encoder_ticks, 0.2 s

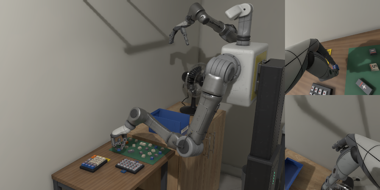R joints 76 77 -35 135 83 -101 76, 535 -257 1382, 0 0 -100, 100 -6 0, 104, tips 9 -10 133, 25 112 135, 7 113 135, -11 113 131. L joints 9 13 -14 98 -14 -80 52, 593 317 853, 1 -1 -100, -83 -57 0, 4, tips 16 -35 134, 17 -63 136, 6 -48 73, -11 -45 65. Torso joints 860. Base. Camera -365 1536 1647, 52 -80 -30, -83 -55 1
2911,2920,1654,3579,2994,896,2908,104,9,-10,133,25,112,135,7,113,135,-11,113,131,2153,2190,1888,3162,1887,1143,2644,4,16,-35,134,17,-63,136,6,-48,73,-11,-45,65,860,0,0,2048

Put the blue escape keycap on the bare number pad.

2911,2920,1653,3579,2994,895,2908,104,9,-10,133,25,112,135,7,113,135,-11,113,131,2153,2188,1897,3158,1812,1018,2831,0,17,-42,133,18,-58,135,6,-48,73,-11,-45,65,860,0,0,2048
